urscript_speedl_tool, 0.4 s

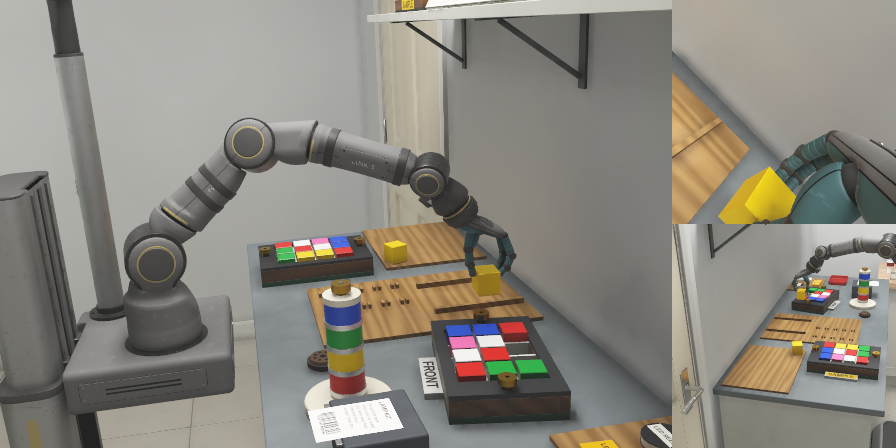R 247 452 1189, 0 100 0, 99 0 12, 36, tips 13 12 105, 18 60 105, 4 60 105. Base. Camera 1493, -2 28 96, 100 7 0

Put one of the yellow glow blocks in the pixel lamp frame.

speedl(in_tool([-0.248, 0.024, 0.009, 0.00, 0.00, 0.26]), a=5)
rq_move(188)
set_thumb([0.000, 0.000, 0.000])
set_index([0.000, 0.000, 0.000])
set_middle([0.000, 0.000, 0.000])
set_base([0.000, 0.000, 0.000])
